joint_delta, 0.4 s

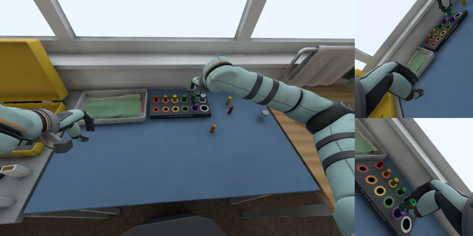R joints 75 57 -52 108 75 -94 89, 600 -152 112, 5 0 -100, 100 7 5, 13, tips 13 25 105, 19 51 106, 3 50 105. L joints 51 71 -22 142 95 -111 97, 441 207 148, 0 0 -100, -98 17 0, 20, tips 13 -23 105, 18 -55 105, 3 -56 105. Torso joints 150. Base. Head -8 38. Camera 209 -12 492, 60 -11 -79, -14 -99 4

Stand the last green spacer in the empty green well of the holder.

R523433469459476453579487t501508498i499493498m500498499 L500500500500500500500501t500500500m500500500 B500500500 E499500
